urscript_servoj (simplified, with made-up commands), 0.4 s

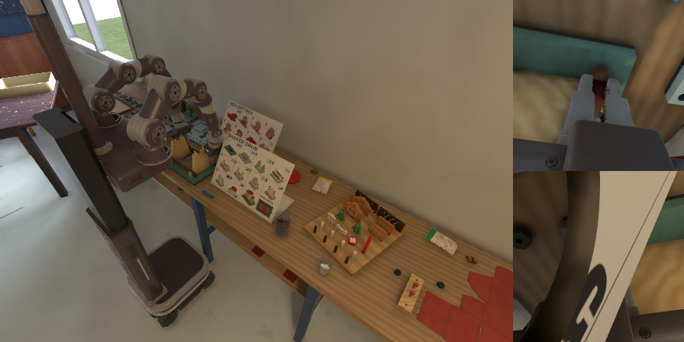R joints -12 49 49 65 39 18 65, 431 -65 64, -1 19 -98, -100 0 1, 13. L joints 5 62 20 91 53 13 32, 431 181 64, 0 -19 -98, 100 0 0, 13. Torso joints 915. Base. Camera -289 -1008 993, 57 49 -65, 65 -76 0
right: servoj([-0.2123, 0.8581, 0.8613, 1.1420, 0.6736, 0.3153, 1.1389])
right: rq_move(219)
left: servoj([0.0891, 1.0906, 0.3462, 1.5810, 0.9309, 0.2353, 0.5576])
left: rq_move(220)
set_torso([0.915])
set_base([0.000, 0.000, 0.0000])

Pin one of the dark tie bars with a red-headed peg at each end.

right: servoj([-0.2137, 0.8779, 0.8556, 1.1278, 0.6724, 0.3147, 1.1407])
right: rq_move(254)
left: servoj([0.0894, 1.1076, 0.3443, 1.5648, 0.9310, 0.2382, 0.5580])
left: rq_move(255)
